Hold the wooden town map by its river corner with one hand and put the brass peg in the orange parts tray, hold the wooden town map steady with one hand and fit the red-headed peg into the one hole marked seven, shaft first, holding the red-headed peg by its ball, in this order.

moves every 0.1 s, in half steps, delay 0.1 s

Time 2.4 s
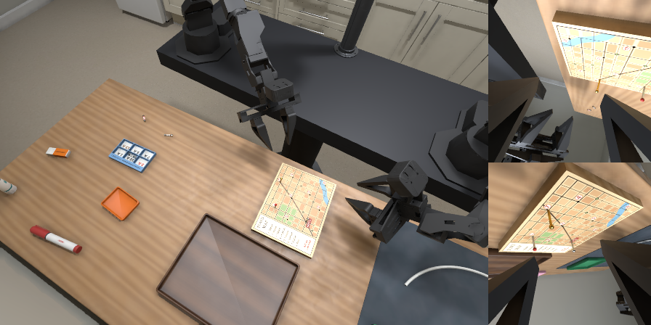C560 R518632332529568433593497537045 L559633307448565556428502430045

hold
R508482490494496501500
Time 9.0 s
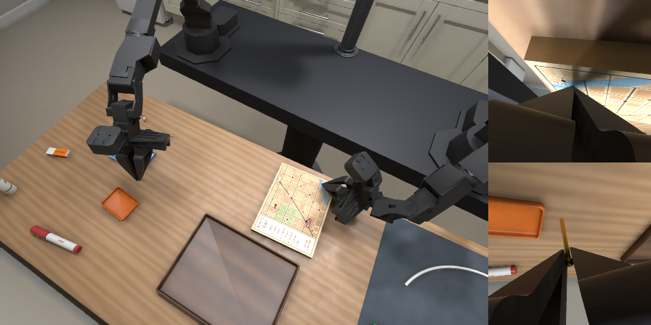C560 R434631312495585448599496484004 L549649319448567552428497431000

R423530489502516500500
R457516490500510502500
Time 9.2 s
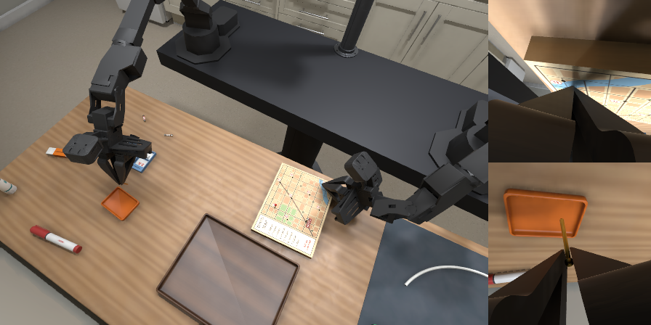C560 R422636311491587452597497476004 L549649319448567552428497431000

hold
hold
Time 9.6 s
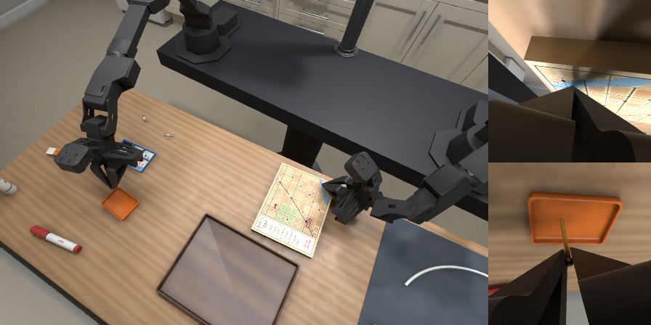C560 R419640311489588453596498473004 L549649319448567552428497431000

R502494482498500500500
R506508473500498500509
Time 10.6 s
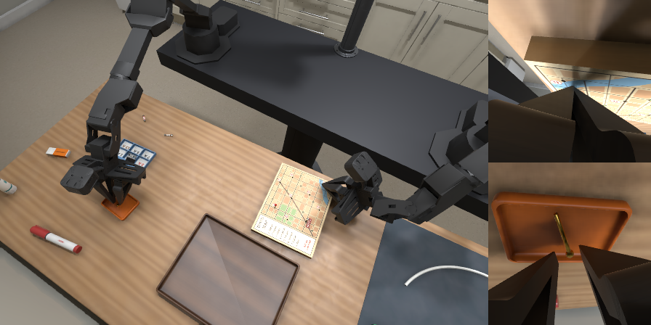C560 R419649304490589455596498474017 L549649319448567552428497431000

hold
hold
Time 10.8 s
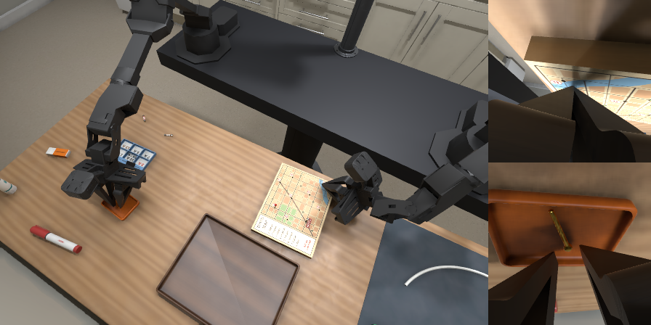C560 R419650303490589455596498474017 L549649319448567552428497431000

hold
R499434487487500503500
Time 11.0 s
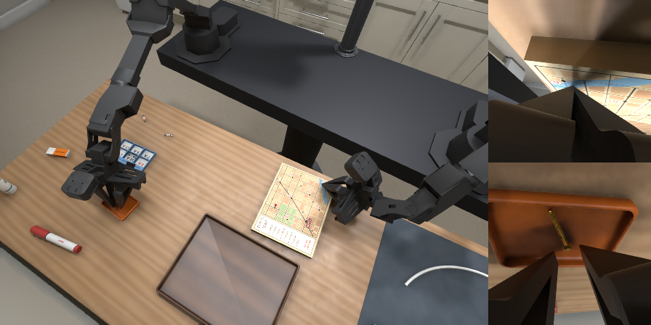C560 R419650303490589455596498474017 L549649319448567552428497431000

R498392483481500504500
R496362481476500505500
R498340481474500506518
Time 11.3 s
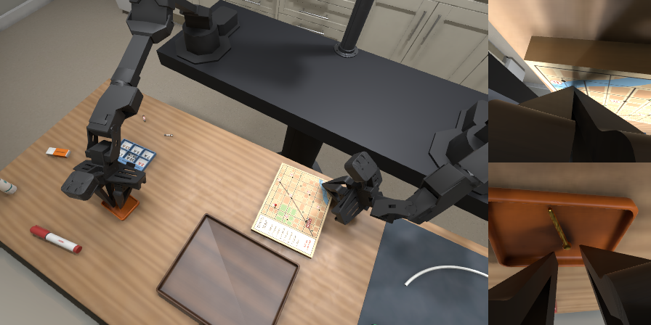C560 R419648302490588454596498474017 L549649319448567552428497431000

R509344486474498506500
R530362493478496505500
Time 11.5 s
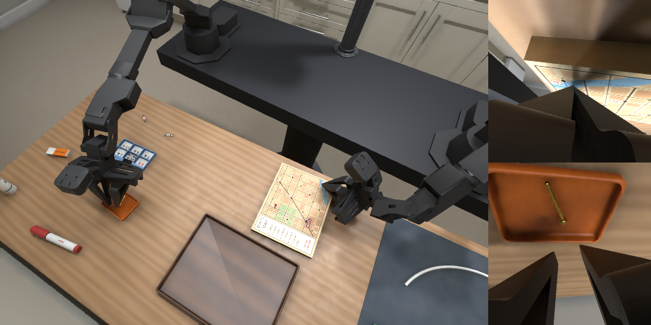C560 R419642302489586451597498474017 L549649319448567552428497431000

R570382499479494503500
R608392504481490502500
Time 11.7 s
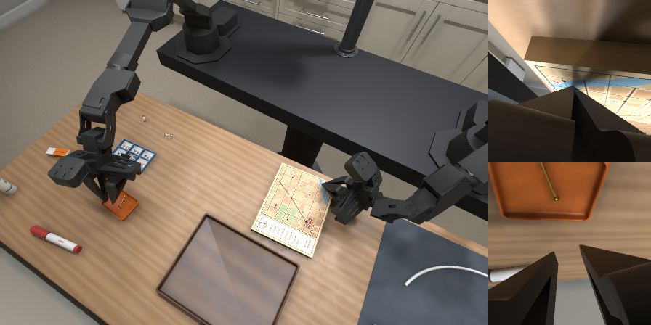C560 R420638302489585449597498475017 L549649319448567552428497431000

R644396508479486501500
R664398510479484501500
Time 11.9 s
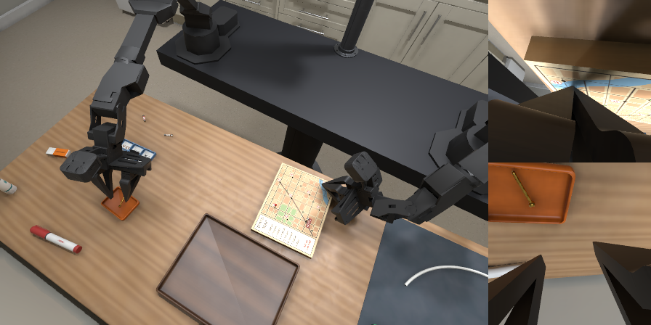C560 R431635303491584447597497478035 L549649319447567552428497431000

R674404512477482501500
R677410513477482501500
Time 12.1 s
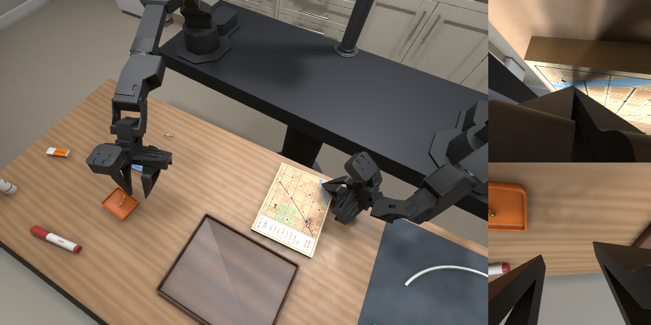C560 R444633304493583445598496482035 L549649319447567552428497431000

R677416515477482501500
R677420515477484501500
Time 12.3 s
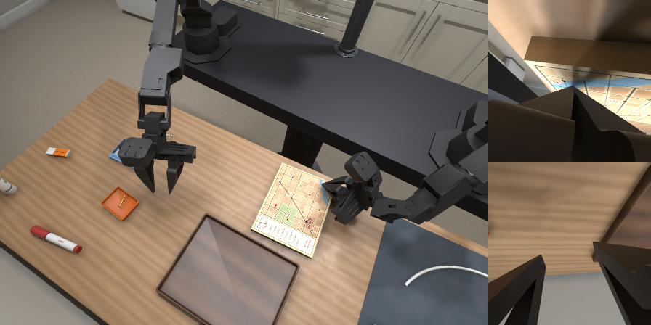C560 R454631305495582443599496485035 L549649319447567552428497431000

R677426515477484501500
R677436515480482500500
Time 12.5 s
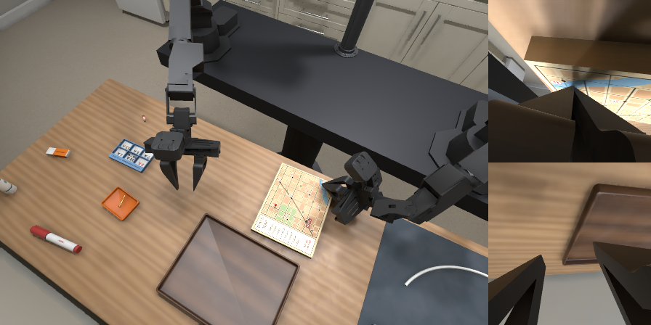C560 R467630306497580441599496489035 L549649319447567552428497431000

R677462513482482500500
R676488509485482501500
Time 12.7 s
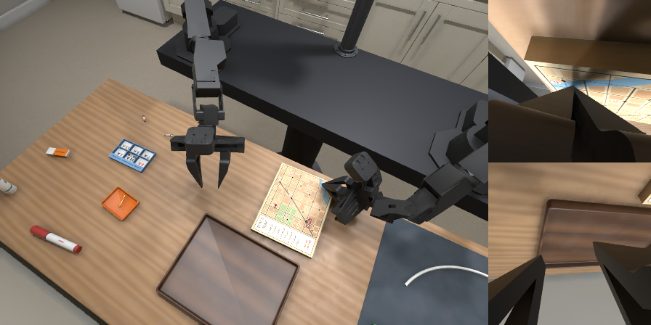C560 R480630308499579439600496493035 L549649319447567552428497431000

R674504502485482501500
R665522496488484499500
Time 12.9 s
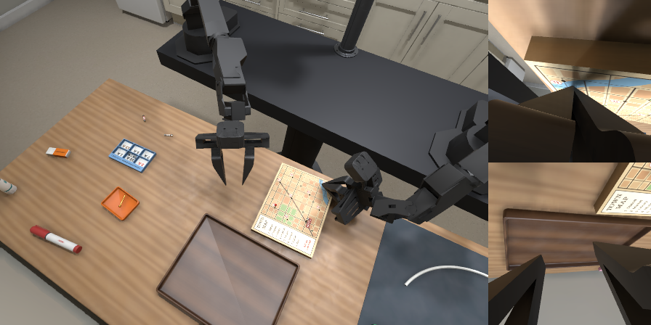C560 R497630309502577436600496498035 L549649319447567552428497431000

R632526489490486500500
R594520484490490500500
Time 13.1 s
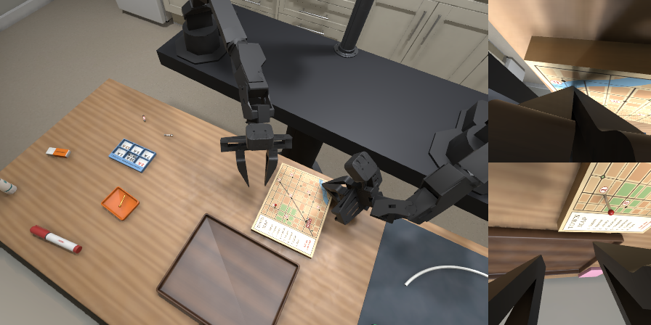C560 R506633309504576435600496501035 L549649319447567552428497431000

R553508483
R526494485492496498500
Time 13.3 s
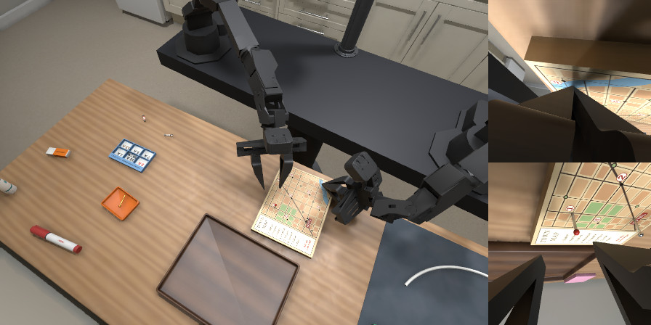C560 R512637308505575434600496504035 L549649319447567552428497431000

hold
R508478490
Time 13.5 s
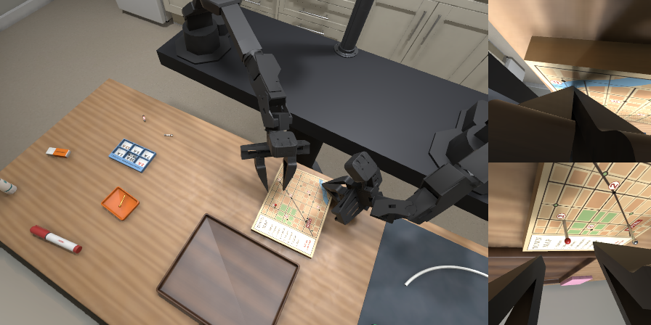C560 R514638308506575434600497505035 L549649319447567552428497431000

R507478489494498499485
R505482489
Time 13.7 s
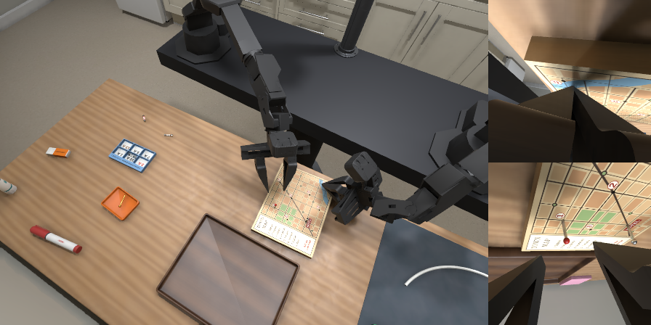C560 R514638308506575434600496505032 L549649319447567552428497431000

R502486484496500499500
R499492475
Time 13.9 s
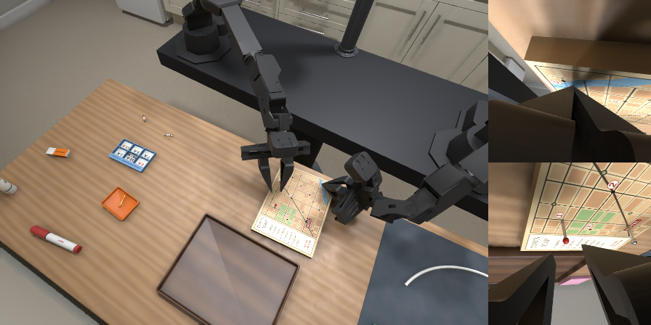C560 R514638307506575434600497505020 L549649319447567552428497431000

R500498465
R499506459496502499500
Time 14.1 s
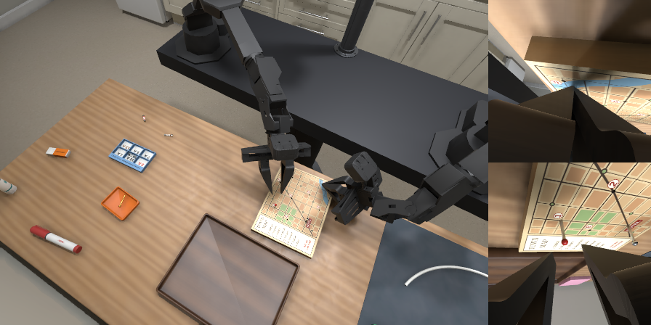C560 R514639305506575434600497505020 L549649319447567552428497431000

R499510459
R500508465494502499500
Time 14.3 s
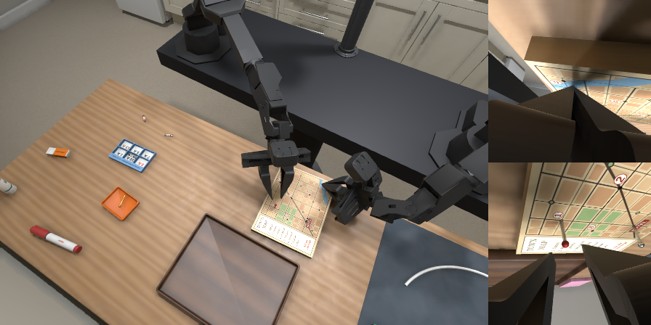C560 R514642303506575434600497505020 L549649319447567552428497431000

R500500473
hold
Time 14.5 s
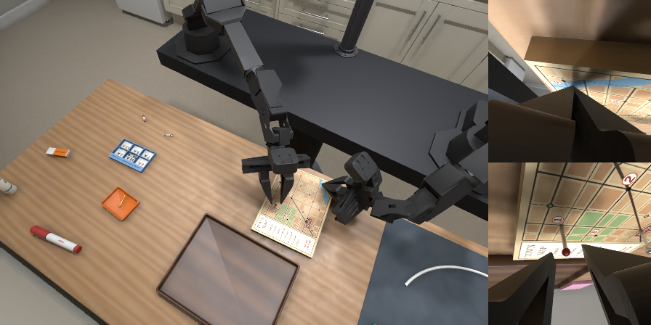C560 R514644301505575434600497505020 L549649319447567552428497431000

R500482490
hold
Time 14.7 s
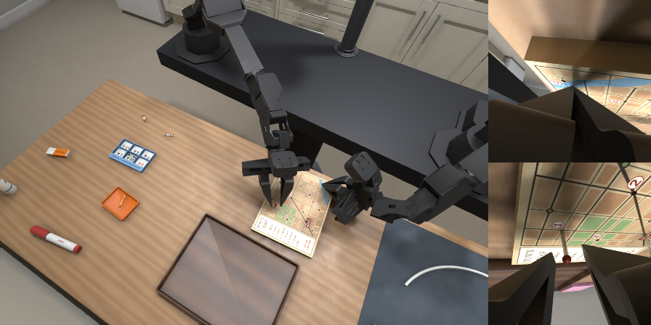C560 R514645301505575434600497504020 L549649319447567552428497431000

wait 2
R499476494
R497472493497500497480
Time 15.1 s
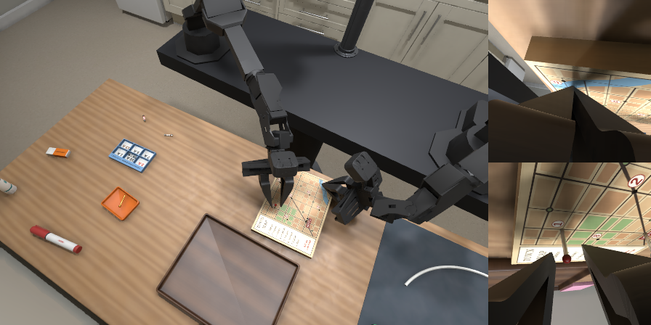C560 R514645300505574433600497504020 L549649319447567552428497431000

R500460492495500497500
R500448490493500496500
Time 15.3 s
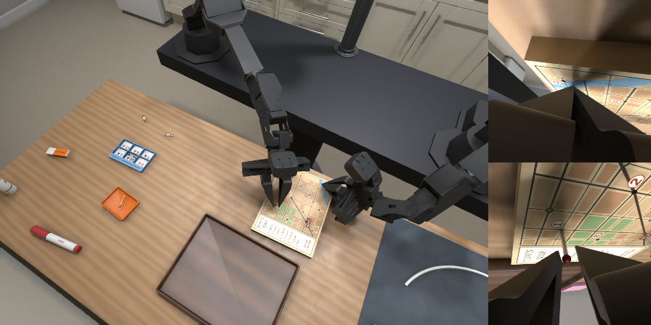C560 R514645300505575434600497504004 L549649319447567552428498431000

R502446490
R502446490490500498500
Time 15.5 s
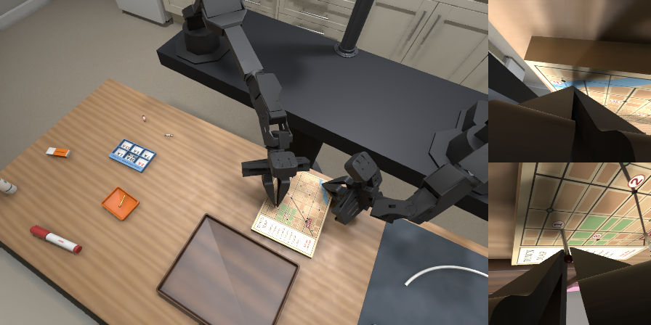C560 R514645300506575434600497504004 L549649319447567552428498431000

hold
hold
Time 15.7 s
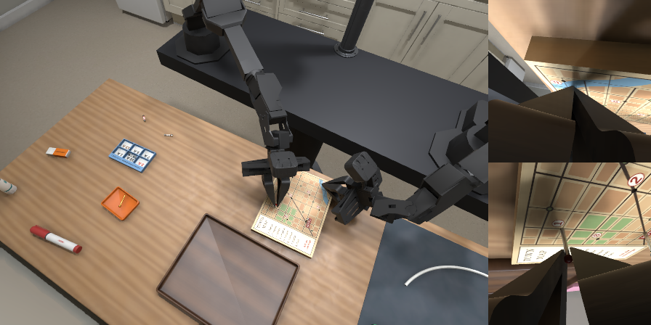C560 R514644300505575434600497504004 L549649319447567552428498431000

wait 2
R499428487487500495500
R499410485485500495500
R503404486
R505400487483498492500
R503396486483500492500
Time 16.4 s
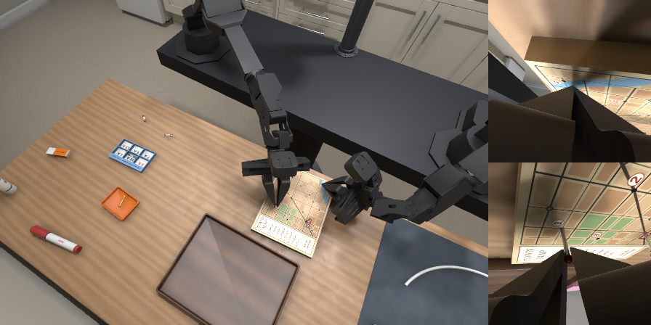C560 R514644300505575434600497504004 L549649319447567552428498431000

R499392485
R503390486481500494500
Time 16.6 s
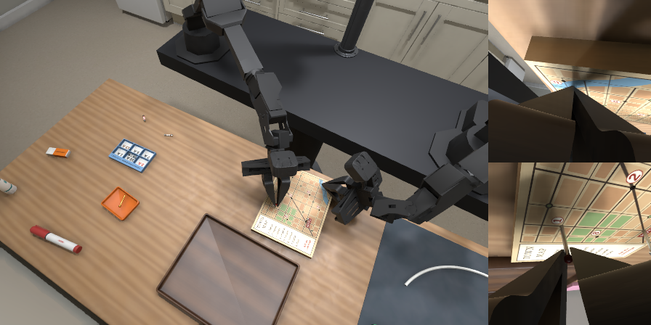C560 R514643300506575434600496504004 L549649319447567552428498431000

R507388489481500494500
R507386489481500494500
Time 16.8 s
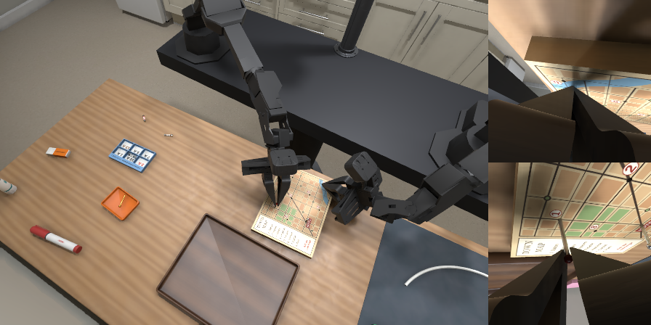C560 R514641300506574433600496504004 L549649319447567552428498431000

R504388491481500492500
R504396491
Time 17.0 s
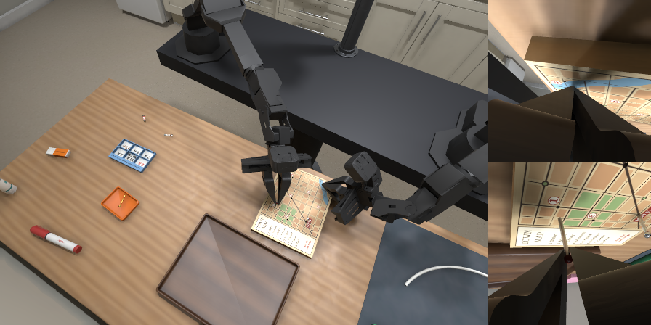C560 R514640300506573432600496504004 L549649319447567552428498431000

hold
hold
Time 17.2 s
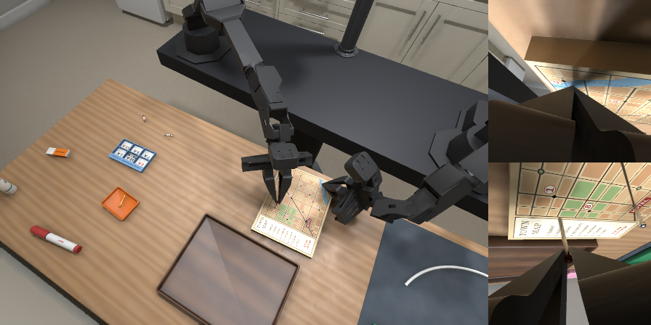C560 R515638300507572431600495504004 L549649319447567552428498431000

hold
R504412501
R506406510487498495500
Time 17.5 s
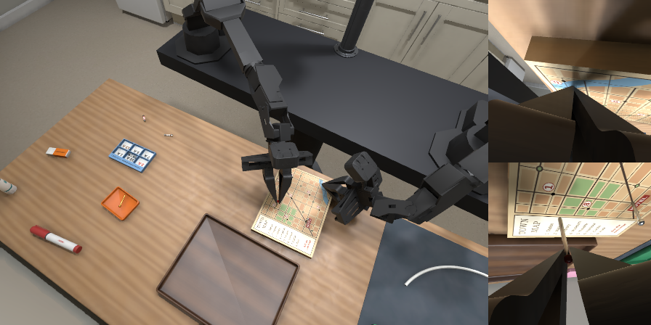C560 R515637300507572431600495504004 L549649319447567552428498431000

R510404527487496495500
R517406545487494495500
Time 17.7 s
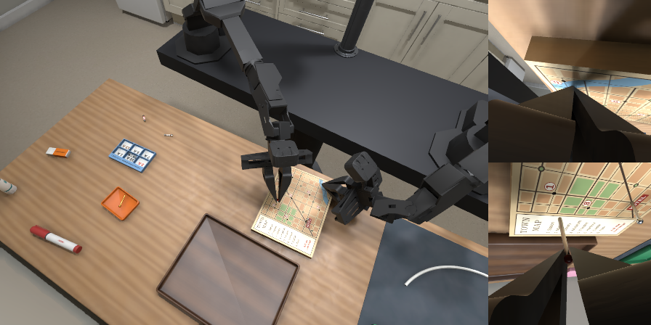C560 R514636301507572431600495505004 L549649319447567552428498431000

R522414558487494495500
R524424565489492493500
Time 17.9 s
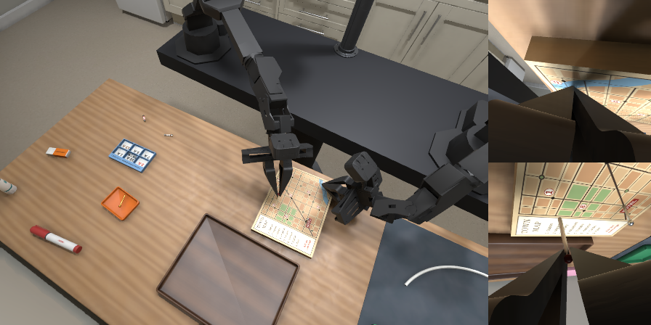C560 R515635306508572431600495506004 L549649319447567552428498431000

R524440565489492493500
R523458561491492496500
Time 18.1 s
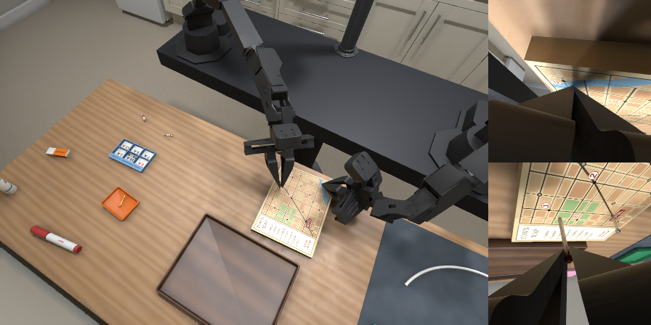C560 R517635311510572432600494508004 L549649319447567552428498431000

R519490545495494497500
R514512528498494500500
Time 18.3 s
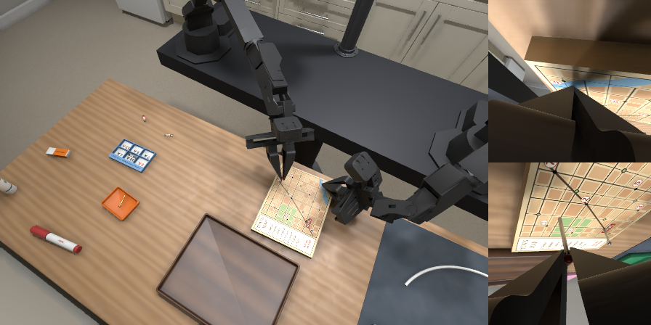C560 R518637316510573432599494509004 L549649319447567552428498431000

R508500510
R502480498494498499500
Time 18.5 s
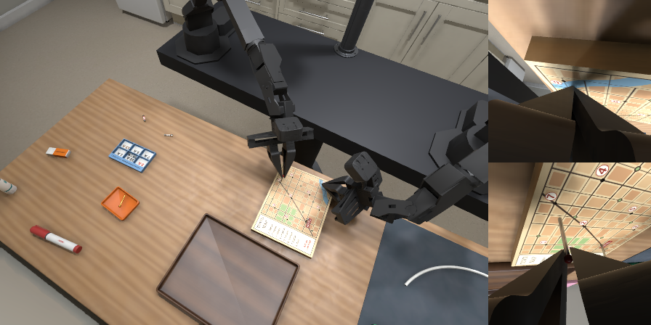C560 R519640317511573433599494510004 L549649319447567552428498431000

hold
hold
